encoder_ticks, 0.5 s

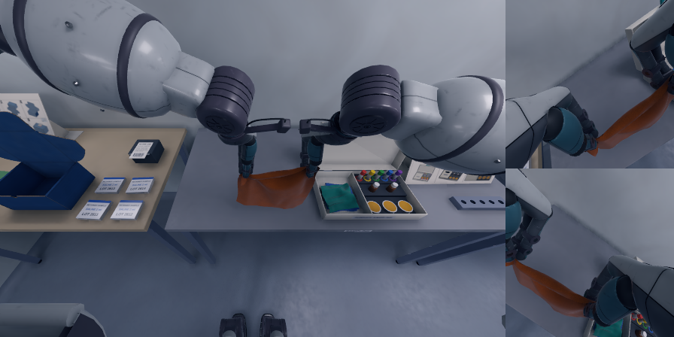R joints 87 60 -70 142 68 -94 75, 453 -166 284, -24 -1 -97, 97 4 -24, 0, tips 20 50 153, 32 62 155, 5 60 154. L joints 129 35 -115 136 75 -72 102, 456 18 283, -24 0 -97, -97 3 24, 0, tips 20 -48 154, 31 -63 155, 6 -61 154. Torso joints 545. Base. Head 0 50. Camera 136 0 670, 64 0 -77, 0 -100 0
3039,2735,1250,3659,2820,973,2897,0,20,50,153,32,62,155,5,60,154,3516,2443,744,3600,2901,1234,3208,0,20,-48,154,31,-63,155,6,-61,154,545,0,0,2048,2048,2617

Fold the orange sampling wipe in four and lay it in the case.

3027,2745,1246,3660,2807,984,2890,0,25,79,140,28,41,145,7,51,149,3505,2433,741,3598,2888,1234,3220,0,25,-81,140,28,-41,145,7,-52,149,545,0,0,2048,2047,2617
